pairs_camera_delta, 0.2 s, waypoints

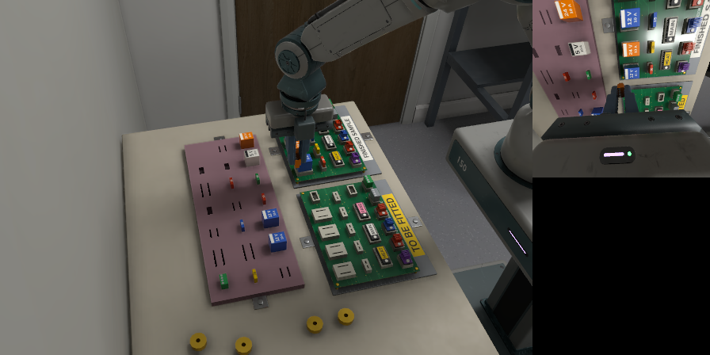R 58 -40 969, 0 71 70, 98 -16 16, 11. Base. Camera 730, 0 -70 -71

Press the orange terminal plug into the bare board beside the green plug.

position x=+56 y=+12 z=-12 rotation rx=+0.1 ry=+0.3 rz=-0.2 grip=-11 | base forward=+0 left=+0 turn_left=+0.0
